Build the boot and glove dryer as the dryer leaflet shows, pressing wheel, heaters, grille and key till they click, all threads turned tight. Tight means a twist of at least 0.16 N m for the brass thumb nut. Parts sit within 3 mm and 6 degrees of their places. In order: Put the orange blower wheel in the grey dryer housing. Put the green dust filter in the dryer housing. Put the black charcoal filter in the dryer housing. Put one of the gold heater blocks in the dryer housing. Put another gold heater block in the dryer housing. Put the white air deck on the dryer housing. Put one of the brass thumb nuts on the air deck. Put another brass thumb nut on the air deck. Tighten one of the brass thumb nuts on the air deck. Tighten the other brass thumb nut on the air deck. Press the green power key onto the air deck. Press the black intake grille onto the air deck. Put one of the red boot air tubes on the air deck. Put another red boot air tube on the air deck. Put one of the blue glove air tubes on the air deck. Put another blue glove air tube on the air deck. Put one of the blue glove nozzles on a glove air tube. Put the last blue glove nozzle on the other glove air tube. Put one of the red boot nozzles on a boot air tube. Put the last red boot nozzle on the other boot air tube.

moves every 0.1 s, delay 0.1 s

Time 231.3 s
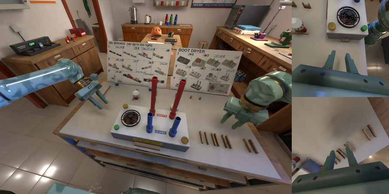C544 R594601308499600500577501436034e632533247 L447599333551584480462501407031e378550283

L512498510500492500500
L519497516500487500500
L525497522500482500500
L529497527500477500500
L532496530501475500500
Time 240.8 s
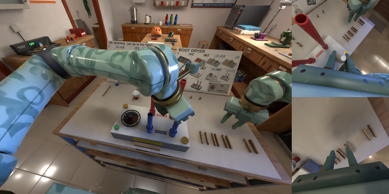C544 R594601308499600500577501436034e632533247 L532569297552584517532500405027e436533315

L500505499
L500505500
L500505500
L500505500
L499505499
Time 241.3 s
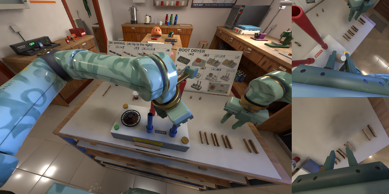C544 R594601308499600500577501436034e632533247 L532573297552584517532500405027e437535315

L499505499
L500505500
L500505500
L500505499
L500505499
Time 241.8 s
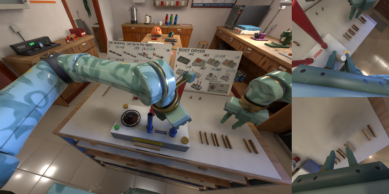C544 R594601308499600500577501436034e632533247 L532576297552584517532500405027e436537315

L500505499
hold
hold
L499502500500500500515
L499501500
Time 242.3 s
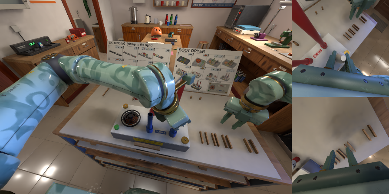C544 R594601308499600500577501436034e632533247 L532576297552583518532500405027e436538315

L500500500
hold
hold
hold
L499498499
L496494498
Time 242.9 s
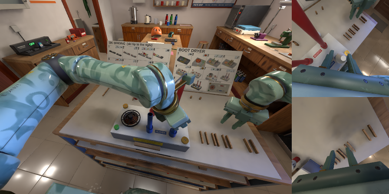C544 R594601308499600500577501436034e632533247 L532576297552584517532500405042e436538315

L492489497
L486479495
L481471495500499500500
L476470501500498500500
L470474509500496500500e469487492
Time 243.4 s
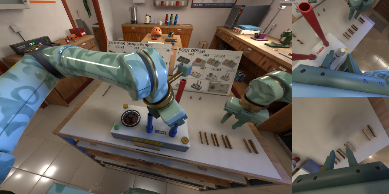C544 R594601308499600500577501436034e632533247 L525566295552583518533500406042e428528313

L463489519500492500500
L458504528500490500500
L455511531499489500500
L455512531500489501500
L456512532500489501500
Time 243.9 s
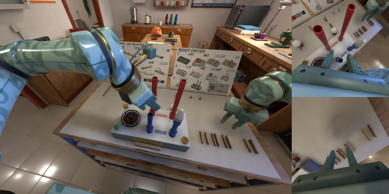C544 R594601308499600500577501436034e632533247 L503565308549583526548499412042e403533305

L456513532500489501500
L458513534500488500500
L460512536500488500500
L463512539500488501500
L466513541501488501500
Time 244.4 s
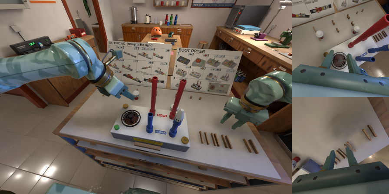C544 R594601308499600500577501436034e632533247 L480572328542583536566499425042e386540293

L468513543501488500500
L469513544500488500500
L470512544500489500500
L471512545501489501500
L474512547501488501500
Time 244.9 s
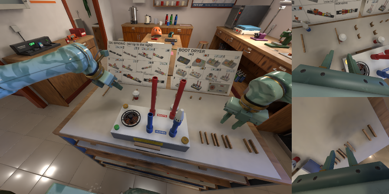C544 R594601308499600500577501436034e632533247 L462579352533583544581499441042e383545290

L477512548501488500500
L481511549501488500500
L484511551501488500500
L487511551501489500500
L488511551500489500500
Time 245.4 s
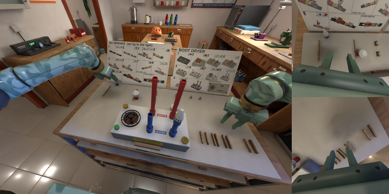C544 R594601308499600500577501436034e632533247 L451586380522583550592499461042e393548298

L488511551501489500500
L489510549501489500500
L491510542501491500500
L494510533501493500500
L497511520501495500500
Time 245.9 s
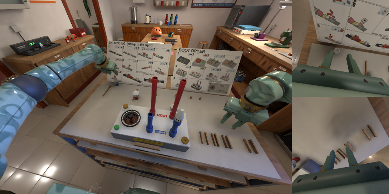C544 R594601308499600500577501436034e632533247 L444593406513584553598499478042e412550309

L500510509
L501505503
hold
L502499500
hold
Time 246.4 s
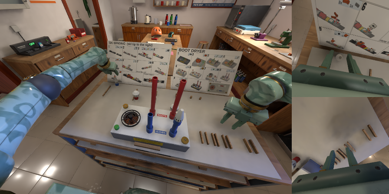C544 R594601308499600500577501436034e632533247 L443596410511583554598499481042e415552310

hold
L500499499
L500502499
L501509499500500501500
L502516500
L501523500
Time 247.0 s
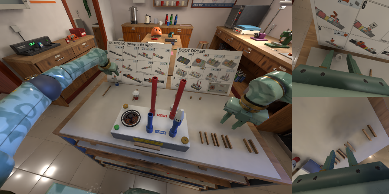C544 R594601308499600500577501436034e632533247 L444599410511583554598500481042e416553310

L500526499
L500525499
L500522499
L500517499
L500512500
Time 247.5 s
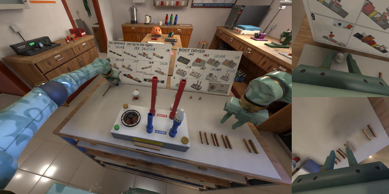C544 R594601308499600500577501436034e632533247 L444613410511584554598500481042e419559310

L500510500
L500507499
hold
hold
hold
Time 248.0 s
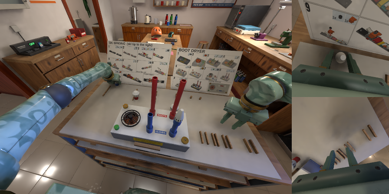C544 R594601308499600500577501436034e632533247 L444617410511583554598500481042e420561310

L499499500500500500460
L499499500500500500460
L500499500500500500473
hold
hold
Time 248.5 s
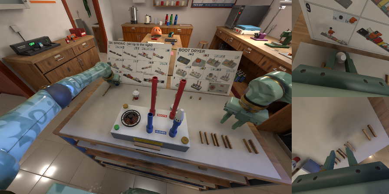C544 R594601308499600500577501436034e632533247 L444617410511584554598500481027e421561310

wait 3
L500495499
L500489499e494492499
L504483493500503500500
L511480482500508500500
L517478471500512500500
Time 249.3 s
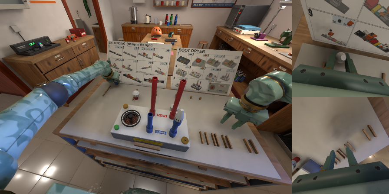C544 R594601308499600500577501436034e632533247 L445611408512583554598500478027e413558308

L522478463500516499500
L525478458500518499500
L527478456499519500500
L527478456499519500500
L527478456499519500500
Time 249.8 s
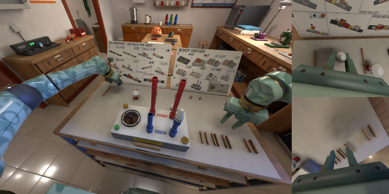C544 R594601308499600500577501436034e632533247 L458599386528583548586500449027e398554301

L527478456499519500500
L527478455499519500500e489489494
L527478455499519500500
L527478455499519499500
L527478455499519499500
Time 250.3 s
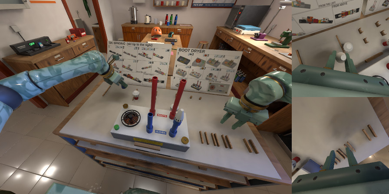C544 R594601308499600500577501436034e632533247 L473587362543583535563501423027e392549297

L526478455499519500500
L527477455500519500500
L527477455500519500500
L526477455499519500500
L526478455499519499500
